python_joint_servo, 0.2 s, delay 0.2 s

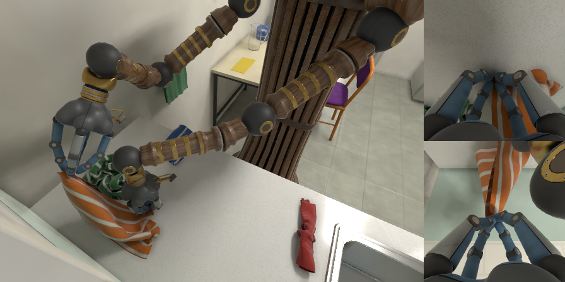R joints 34 54 -48 100 31 -88 -24, 902 -230 1242, 70 10 -71, 39 77 50, 0, tips 0 -7 178, 14 -1 180, 0 13 180, -13 -2 181. L joints -26 57 -11 36 9 -92 -50, 794 -159 929, 0 0 -100, -14 99 0, 12, tips 0 16 179, 17 0 179, 0 -16 179, -15 0 179. Torso joints 467. Camera 936 250 1701, -53 -40 -75, -61 79 0
right.servo_j([0.601, 0.938, -0.834, 1.746, 0.536, -1.536, -0.413])
right.gripper.move(0.000)
right.move_thumb(0.000, -0.007, 0.178)
right.move_index(0.014, -0.001, 0.180)
right.move_middle(0.000, 0.013, 0.180)
right.move_ring(-0.013, -0.002, 0.181)
left.servo_j([-0.455, 1.000, -0.191, 0.626, 0.157, -1.612, -0.865])
left.gripper.move(0.012)
left.move_thumb(0.000, 0.016, 0.179)
left.move_index(0.017, 0.000, 0.179)
left.move_middle(0.000, -0.016, 0.179)
left.move_ring(-0.015, 0.000, 0.179)
torso.move(0.467)

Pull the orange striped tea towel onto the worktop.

right.servo_j([0.600, 0.939, -0.834, 1.742, 0.536, -1.535, -0.414])
right.move_thumb(0.000, 0.007, 0.170)
right.move_index(-0.011, 0.000, 0.164)
right.move_middle(0.000, -0.011, 0.164)
right.move_ring(0.013, 0.000, 0.164)
left.servo_j([-0.456, 1.031, -0.190, 0.557, 0.159, -1.577, -0.875])
left.gripper.move(0.000)
left.move_thumb(0.000, 0.007, 0.179)
left.move_index(0.008, 0.000, 0.179)
left.move_middle(0.000, -0.009, 0.179)
left.move_ring(-0.007, 0.000, 0.179)
